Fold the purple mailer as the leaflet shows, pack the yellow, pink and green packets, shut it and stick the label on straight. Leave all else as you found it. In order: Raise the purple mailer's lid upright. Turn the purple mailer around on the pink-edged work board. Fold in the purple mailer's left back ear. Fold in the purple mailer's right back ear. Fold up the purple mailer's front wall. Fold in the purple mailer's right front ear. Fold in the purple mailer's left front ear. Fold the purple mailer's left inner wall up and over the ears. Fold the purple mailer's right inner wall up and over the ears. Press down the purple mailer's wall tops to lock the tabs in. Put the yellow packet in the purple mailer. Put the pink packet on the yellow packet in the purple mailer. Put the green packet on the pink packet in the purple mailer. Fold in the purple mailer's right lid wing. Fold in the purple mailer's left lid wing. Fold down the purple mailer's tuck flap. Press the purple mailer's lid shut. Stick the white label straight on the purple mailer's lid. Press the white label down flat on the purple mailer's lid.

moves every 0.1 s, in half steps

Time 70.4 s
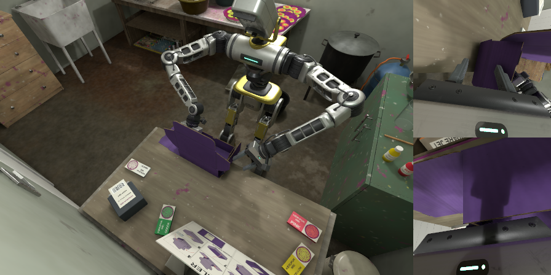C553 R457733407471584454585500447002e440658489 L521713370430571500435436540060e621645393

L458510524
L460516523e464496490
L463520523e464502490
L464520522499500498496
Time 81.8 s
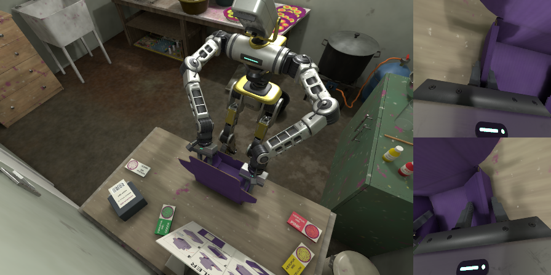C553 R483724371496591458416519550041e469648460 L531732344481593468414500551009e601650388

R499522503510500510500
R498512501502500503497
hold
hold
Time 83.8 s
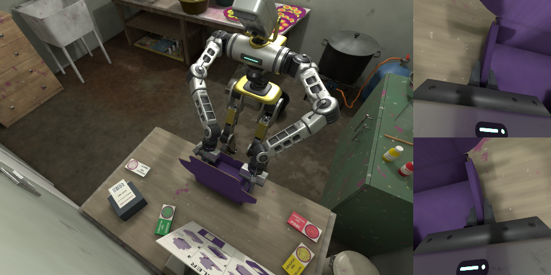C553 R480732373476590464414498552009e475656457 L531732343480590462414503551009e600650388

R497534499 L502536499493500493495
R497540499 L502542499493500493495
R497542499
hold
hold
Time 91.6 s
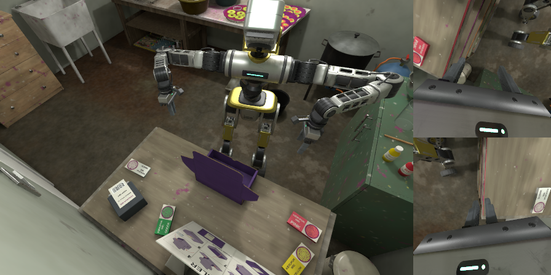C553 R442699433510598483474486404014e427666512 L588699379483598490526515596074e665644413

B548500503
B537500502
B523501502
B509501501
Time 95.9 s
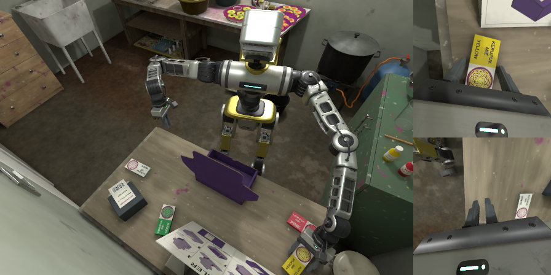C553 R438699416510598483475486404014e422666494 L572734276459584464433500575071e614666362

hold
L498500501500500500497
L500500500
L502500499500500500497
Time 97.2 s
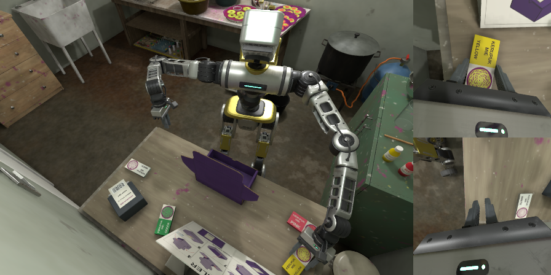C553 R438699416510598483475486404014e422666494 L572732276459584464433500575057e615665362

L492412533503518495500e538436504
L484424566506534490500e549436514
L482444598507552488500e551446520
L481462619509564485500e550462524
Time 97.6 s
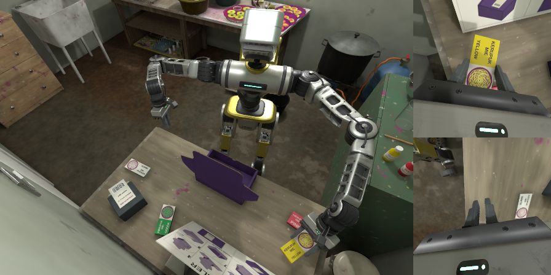C553 R438699416510598483475486404014e423665494 L569715289457587477454501589057e625651364

L484468630513566488500e546474525
L485460632517564494500e534476518
L474454631522560498500
L459454629526554504500
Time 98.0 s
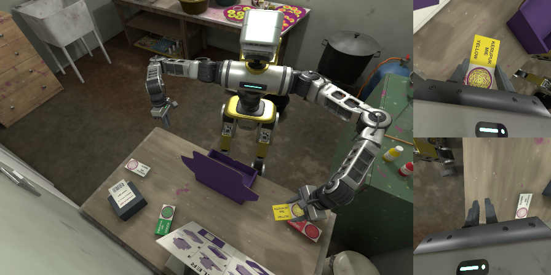C553 R438699416510598483475486404014e422666494 L565707317459591507499492600057e633646368

L439460615519546503500
L423468601507538502500
L407478588492534502500
L399488578480530503500e459474484
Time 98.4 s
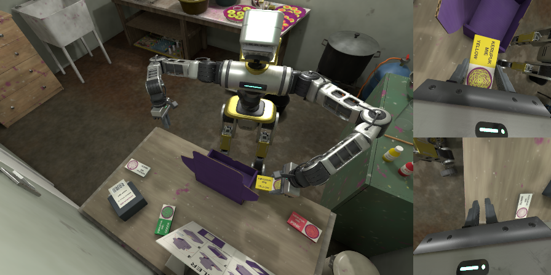C553 R438699416510598483475486404014e422666494 L549700340463590524529487595057e629643367

L389494566479526508500e447478481
L385498557482522511500e432488477
L379502552491518513500e421498475
L378504548500516516500e417514476
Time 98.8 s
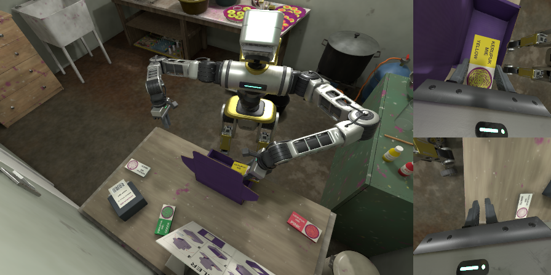C553 R438699416510598483475486404014e422666494 L524699353460590519546502589057e614639362

L387508544508512516500e418524480
L404514537514508513500
L440534524510504508500
L473550509505502505500
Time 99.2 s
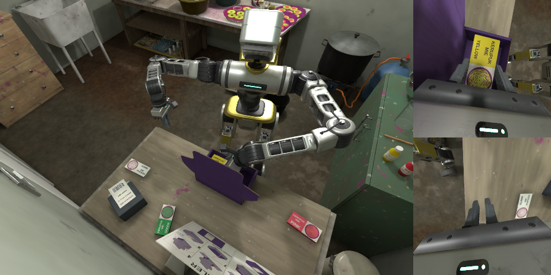C553 R438699416510598483475486404014e423665494 L503703362454585528552500586057e599646359

L494534500
L500512500
hold
hold
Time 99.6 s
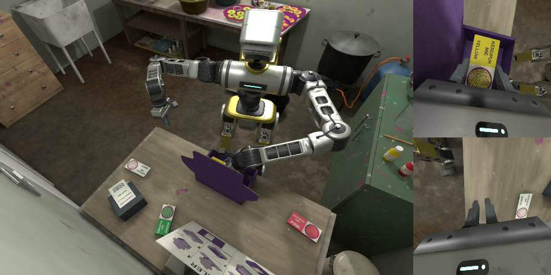C553 R438699416510598483475486404014e423665494 L502708362453584529552500585057e598649358

L506524507
L510552514
L507570513500498500500
L503574503
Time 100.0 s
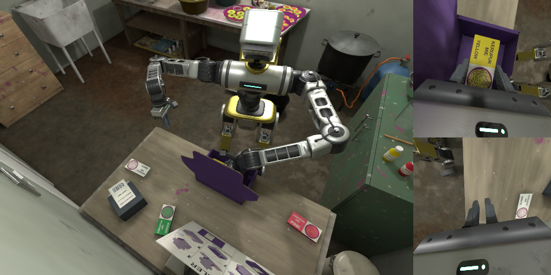C553 R438699416510598483475486404014e423665494 L504717364453584528551500586057e599653358

L500570500
L500560500
L501550502e490518501
L500538500e490512501
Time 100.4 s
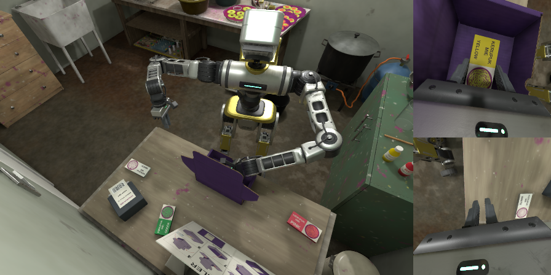C553 R438699416510598483475486404014e423666494 L504731364453584528551500586057e597660359

L499518498e496510501
L500506500500500500513
hold
hold
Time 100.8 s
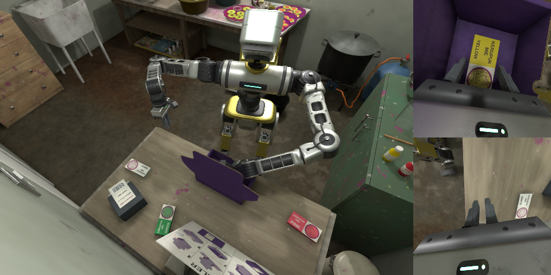C553 R438699416510598483475486404014e423665494 L504734364453584528551500586070e596662359

hold
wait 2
L500462500
L500424500
L502398499
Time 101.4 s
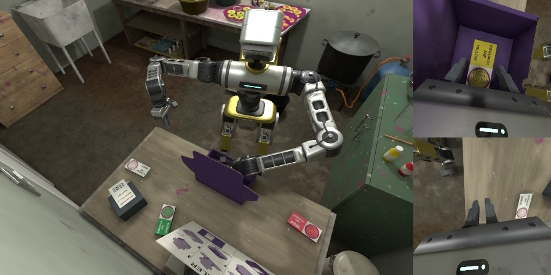C553 R438699416510598483475486404014e423665494 L504726364453584528551500586070e598657358

L508392498499502498500
L539410492498506494500
L576442484498508492504
L603472473496510491500e574472514
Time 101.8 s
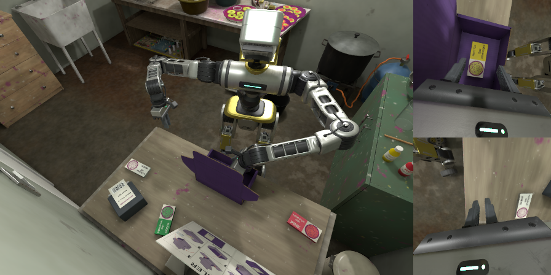C553 R438699416510598483475486404014e423665494 L512706362457586528554499584073e606647359

L616492461493510487500
L615502449488506487500
L611508436484504486500
L607510427483502482500
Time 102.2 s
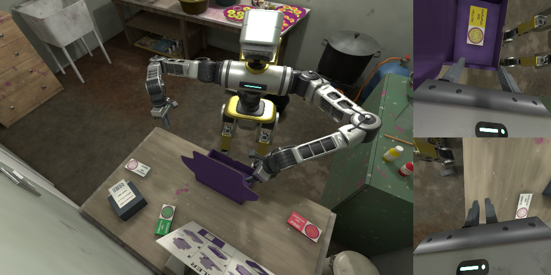C553 R438699416510598483475486404014e423666494 L537706351466591522558502581074e623644364

L603510419480502480500
L602508415482508478500e522484513
L601504413483512474500
L594500409485512475500
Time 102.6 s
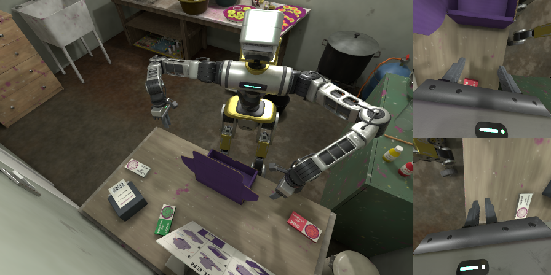C553 R438699416510598483475486404014e422666494 L560707333483598511563503578074e629641367

L589500406488510478500
L587500405489504482500
L582506410488498485500
L565528431491496488500
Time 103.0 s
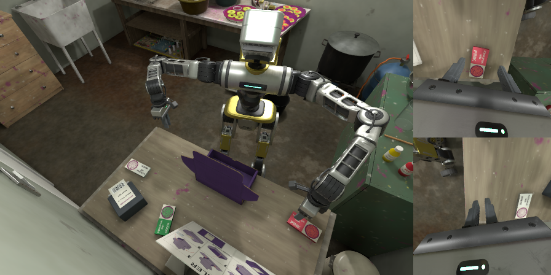C553 R438699416510598483475486404014e422666494 L579707313497600503566500576074e627642366

L544552455494496493500
L521566478497498497500
L506560492
L498536501
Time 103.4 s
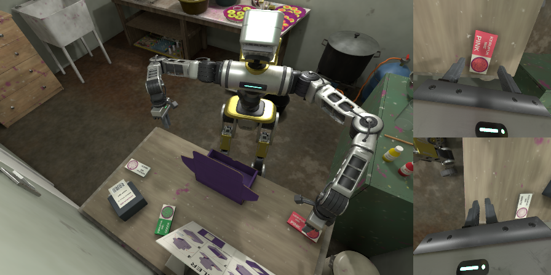C553 R438699416510598483475486404014e422666494 L586720307500600501564499577074e625648364

L498512501
hold
hold
L499532498
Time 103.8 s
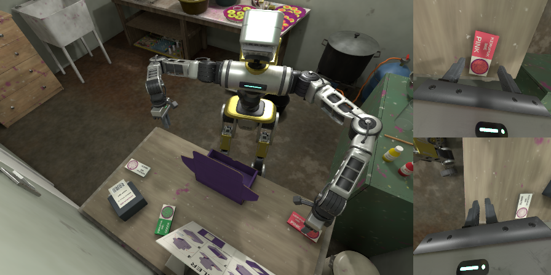C553 R438699416510598483475486404014e422666494 L586721307500600500564500577074e625649364

L499564498e488524495
L500572500e486526493
L500556500
L498532501
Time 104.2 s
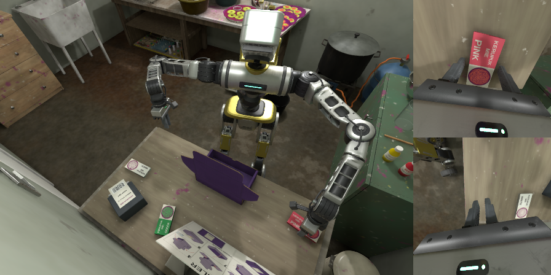C553 R438699416510598483475486404014e422666494 L585735307500600500564500577074e622654363

hold
hold
L500498500500500500497
L500500500500500500496
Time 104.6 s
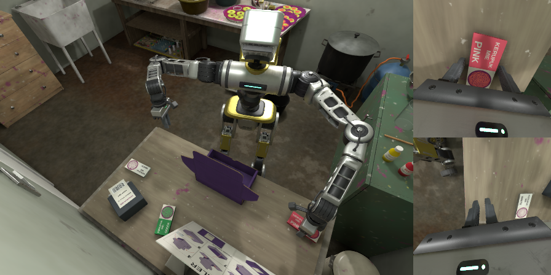C553 R438699416510598483475486404014e422666494 L585736306500600500564500577071e622655363

L500500500
L500500500500500500497
hold
L500500500500500500497
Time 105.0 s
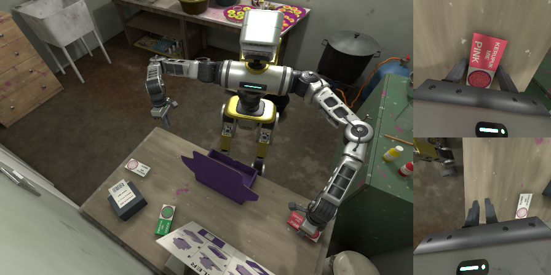C553 R438699416510598483475486404014e422666494 L585736306500600500564500577067e622655363

hold
L500500500500500500497
hold
L500500500500500500497
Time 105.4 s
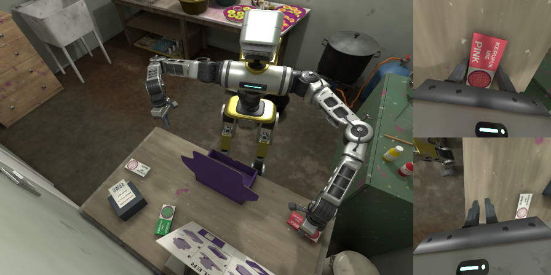C553 R438699416510598483475486404014e422666494 L585736306500600500564500577061e622655363

hold
L500500500500500500497
hold
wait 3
L500462500
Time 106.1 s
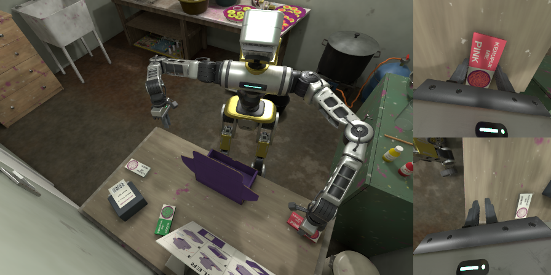C553 R438699416510598483475486404014e422666494 L585736306500600500564500577056e622655363

L497424503
L482406517500498500500
L461410539502496501500
L440426561502492499500
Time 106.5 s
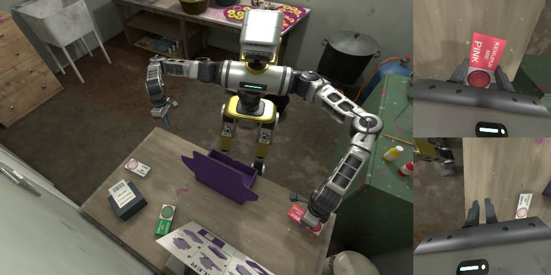C553 R438699416510598483475486404014e422666494 L581718311499600500563500578056e626646365

L425446577501488496500
L419464585498486492500e481462499
L415474584494484491500e465460495
L410480582492490494500
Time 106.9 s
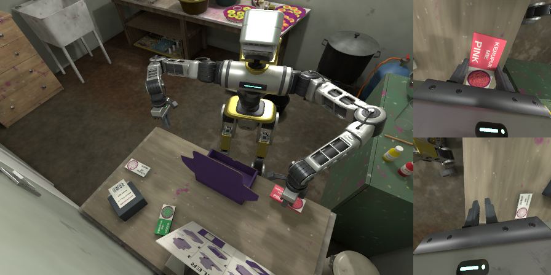C553 R438699416510598483475486404014e422666494 L564708329505600498555499584056e622637365

L403484579491496498500
L400482578495502503500
L400478576498506507500
L398476574502506508500e430480494
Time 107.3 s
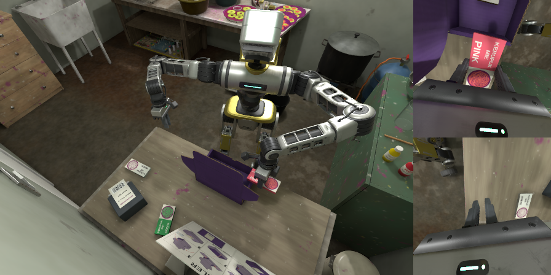C553 R438699416510598483475486404014e422666494 L542704346503600493555504583056e609633363

L395478571504504507500e418480497
L390486560505500505500
L387494550507496502500
L393504540509492502500
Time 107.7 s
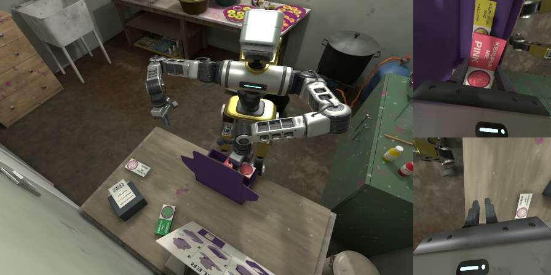C553 R438699416510598483475486404014e422665494 L518701360500600497555502583056e588631362

L407514531506492500500
L442534517502494501500
L477548506
L496534499
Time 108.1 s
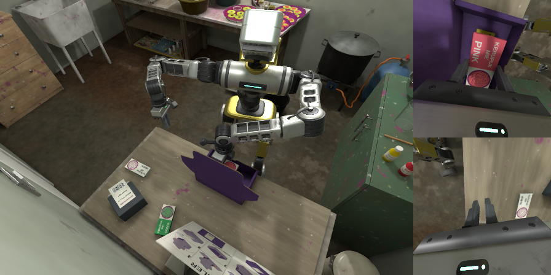C553 R438699416510598483475486404014e422665494 L504707364500600500552500586056e574636364

L500512500
L502500499500500500500
L502500499
L499506498
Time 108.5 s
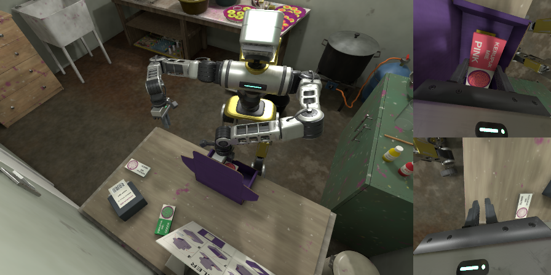C553 R438699416510598483475486404014e423666494 L504709364500600500552500586056e574637363

L499534498
L499564498
L498578501
L498574501e485534500
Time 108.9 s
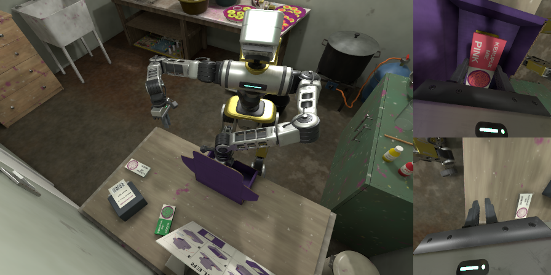C553 R438699416510598483475486404014e423666494 L504721364500600500552500586056e572644363

L500562500
L500546500
L500524500
L500506500500500500514
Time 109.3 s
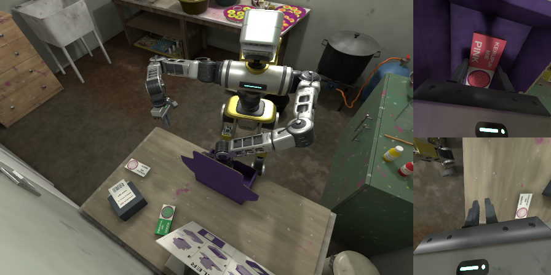C553 R438699416510598483475486404014e423665494 L504731364500600500552500586056e570649363

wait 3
L500500500
hold
hold
R496500462504516499540 L500460500
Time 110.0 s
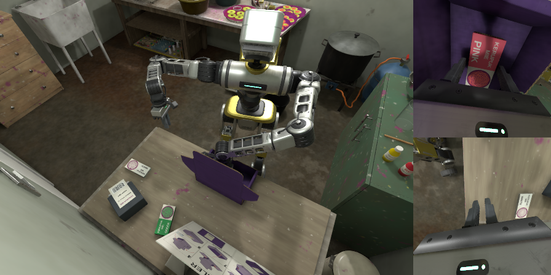C553 R438699416510598483475486404014e423665494 L504731364500600500552500586070e570649363

R494502421505534497540 L502416499
R497502393506544492540 L510392497
R500502382504550491520 L527390499502498499500
R502500373501552489500 L570426500502496499500
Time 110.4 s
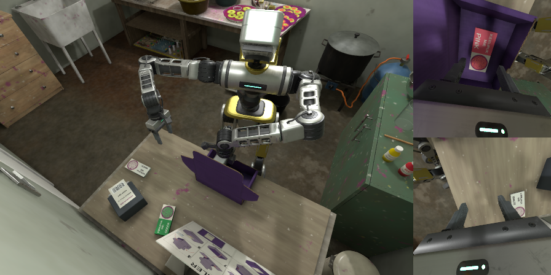C553 R437699395510598484447492416074e415652473 L506710364500600500551500586070e576637363

R503498369501554487500e496446383 L615470499502492499504
R504498367497554488500e507452386 L635490496503490503500e633478496
R504500367493556489500e517464392 L635492494502488508500
R503510369490556492500e525474396 L635492496498488509500
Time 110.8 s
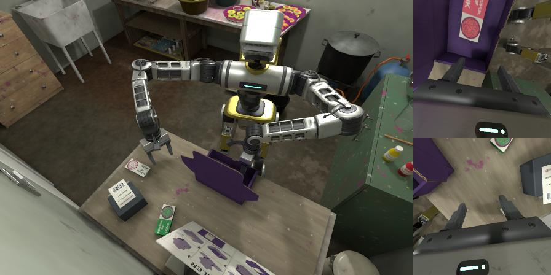C553 R438699366511597479417498444074e416642448 L533705363496600501545501589074e605632362

R503518369489554497500 L633492496498488509500
R502520367487552499500 L634490500498490509500
R502520367484554500500 L633490504498490507500
R505516368483556498500 L625488502498488507500
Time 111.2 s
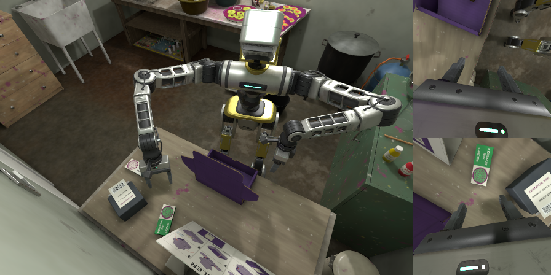C553 R439704337502595468402496482074e425640425 L562702363489599498537506593074e639635375

R506516374484554496500 L611488498494486508500
R507534401486546495500 L592490495492486508500
R508554434491532496500 L570490492491486506500
R502564467493518498500 L540494494
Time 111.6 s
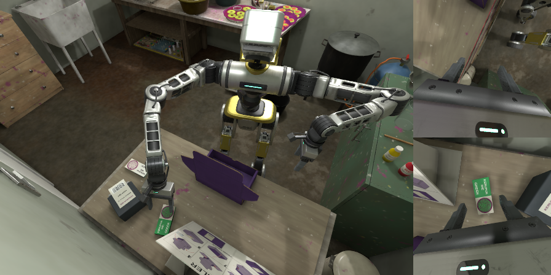C553 R441711316494592461401500515074e438646407 L583699362483598491526513596074e659645394

R497562488
R496538499
R500512500
L501500502500498500500
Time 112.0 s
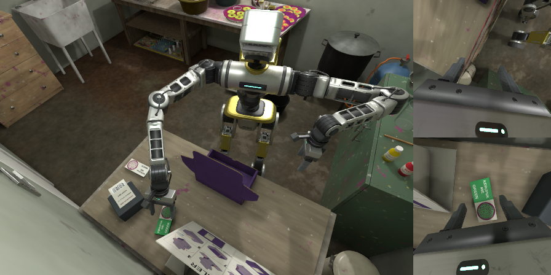C553 R441720314493591460402500518074e439651406 L584699362483598490526514596074e660645396

hold
L500500500
R498506501
R499534498
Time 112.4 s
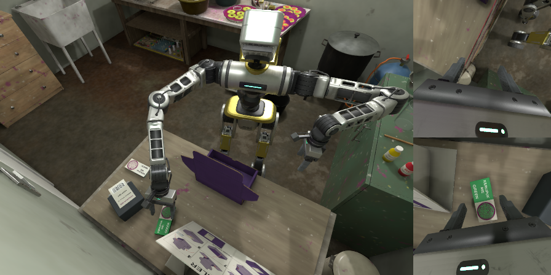C553 R441720314493591460402500518074e439651406 L584699362483598490525514596074e660645396

R501562496
R501568498
R500556500500498500500
R500532500 L500500500
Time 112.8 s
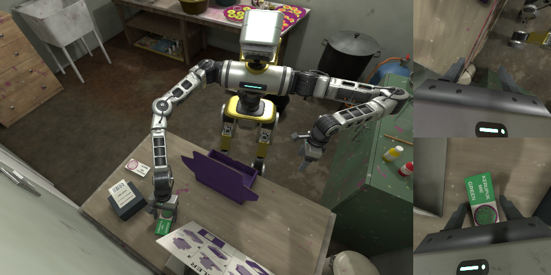C553 R441734314493591460402500518074e441658403 L584699362483598490525514596074e660645396

hold
hold
R500500500500500500497
R500500500500500500496
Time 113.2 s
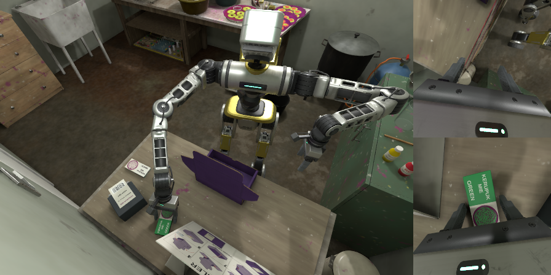C553 R441735314493591460402500517071e442659403 L584699362483598490525514596074e660645396

hold
R500500500500500500497
hold
R500500500500500500497
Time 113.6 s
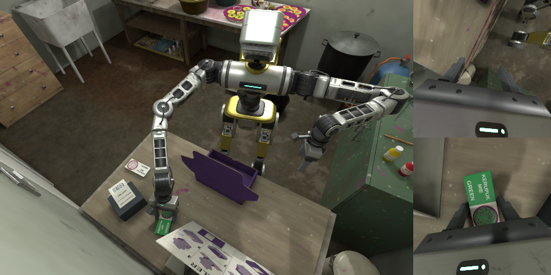C553 R441735314493591460402500517067e442659403 L584699362483598490525514596074e660645396

hold
R500500500500500500497
hold
R500500500500500500497
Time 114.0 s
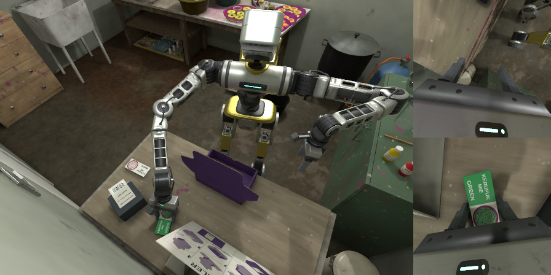C553 R441735314493591460402500517061e442659403 L584699362483598490525514596074e660645396

hold
R500500500500500500497
hold
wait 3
R500460500e494468502
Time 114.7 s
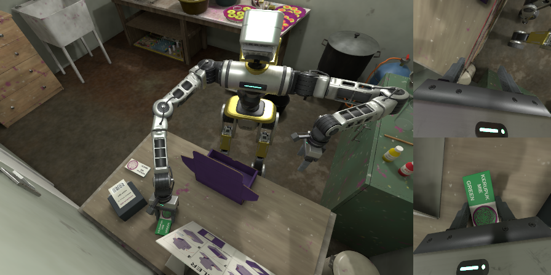C553 R441735314493591460402500517056e442659403 L584699362483598490525514596074e660645396

R501416502502500501500 Le501492502
R501386512505500503500
R505380526509498504500
R508376537514494507500
